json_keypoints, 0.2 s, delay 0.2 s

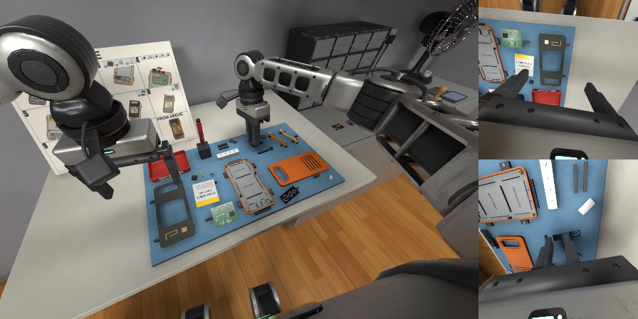R 511 -171 44, -21 -4 -98, 95 24 -21, 21. L 339 106 140, 0 0 -100, 0 100 0, 110. Base. Head -15 47. Camera 117 -20 406, 65 -17 -74, -26 -97 0
{"right": {"points": [536.0, -167.0, 161.7, 491.3, -176.5, 48.8, 530.3, -166.5, 40.1]}, "left": {"points": [338.6, 105.6, 260.3, 338.6, 170.6, 140.3, 338.8, 40.6, 140.3]}, "base": [0.0, 0.0, 0.000], "head": [-0.260, 0.828]}

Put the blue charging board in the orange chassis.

{"right": {"points": [533.4, -168.3, 151.1, 488.7, -177.3, 38.2, 527.7, -167.5, 29.4]}, "left": {"points": [338.6, 105.5, 260.3, 338.6, 170.5, 140.2, 338.8, 40.5, 140.3]}, "base": [-0.1, 0.0, 0.000], "head": [-0.262, 0.828]}
